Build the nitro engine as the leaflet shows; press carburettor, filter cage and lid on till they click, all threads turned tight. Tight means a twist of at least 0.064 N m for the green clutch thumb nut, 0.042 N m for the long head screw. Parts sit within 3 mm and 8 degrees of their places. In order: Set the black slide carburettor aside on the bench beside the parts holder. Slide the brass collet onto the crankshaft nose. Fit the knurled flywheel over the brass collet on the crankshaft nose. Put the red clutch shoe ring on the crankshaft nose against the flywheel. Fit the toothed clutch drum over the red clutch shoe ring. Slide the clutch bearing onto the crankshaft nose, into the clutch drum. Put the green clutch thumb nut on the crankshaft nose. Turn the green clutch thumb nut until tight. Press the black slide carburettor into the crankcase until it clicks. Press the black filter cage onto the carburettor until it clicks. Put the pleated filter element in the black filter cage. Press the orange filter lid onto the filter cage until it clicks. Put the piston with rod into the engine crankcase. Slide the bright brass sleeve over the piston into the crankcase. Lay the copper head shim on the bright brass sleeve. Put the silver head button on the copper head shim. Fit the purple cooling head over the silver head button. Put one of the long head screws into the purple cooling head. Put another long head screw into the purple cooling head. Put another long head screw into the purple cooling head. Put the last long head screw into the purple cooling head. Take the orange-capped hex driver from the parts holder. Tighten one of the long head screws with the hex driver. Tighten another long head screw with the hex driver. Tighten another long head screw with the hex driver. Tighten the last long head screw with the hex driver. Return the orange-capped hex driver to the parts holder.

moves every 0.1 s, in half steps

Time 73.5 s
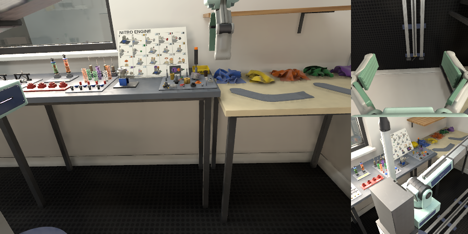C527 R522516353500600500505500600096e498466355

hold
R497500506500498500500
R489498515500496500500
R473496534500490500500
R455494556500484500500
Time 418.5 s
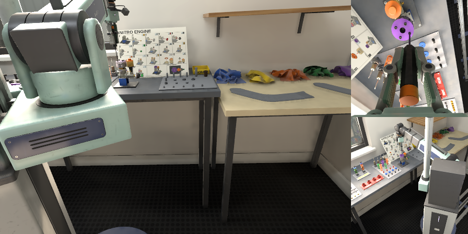C527 R426520513500600500455500411017e428471489

R500502500500650500500
R500502500500664500500
R500502500500668500500
R500502500500670502500
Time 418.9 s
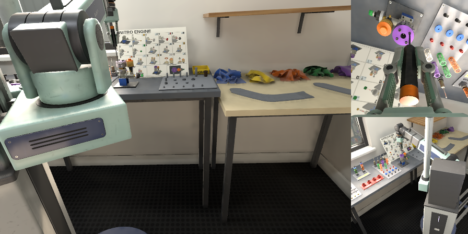C527 R426520513501600500403501474017e428471489

R500502500500670502500
R500502500500670502500
R500502500500670502500
R498502500500666500500
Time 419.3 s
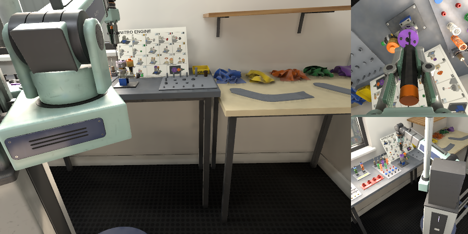C527 R426520513500600500420500559017e428471489

R498502500500638500500
R498502500500606500500
R500502500500578502500
R500502500500564502500
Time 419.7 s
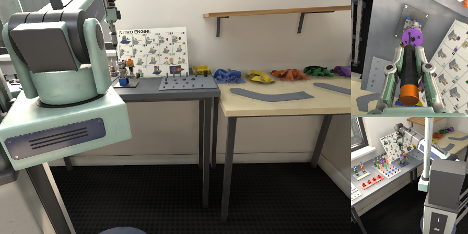C527 R426520513501600500465501594017e428471489

R500502500500560502500
R498502500500562500500
R498502500500590500500
R498502500502622500500
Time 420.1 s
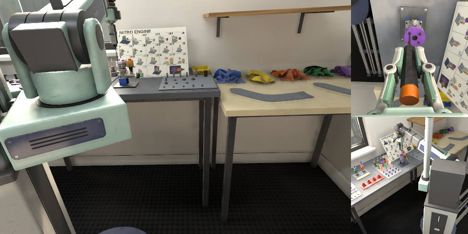C527 R426520513501600500503500600017e428471489

R500502500502650500500
R500502500502662502500
R500502502502668502500
R500502502500658500500
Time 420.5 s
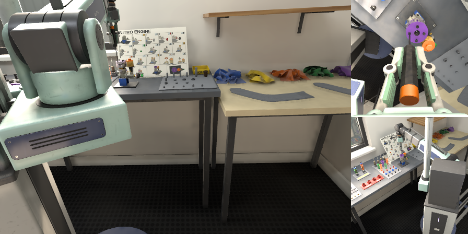C527 R426520513500600500576500565017e428471489

R500496502500608500500
R500490502500542500500
R500490500502462500500
R500490500502400500500
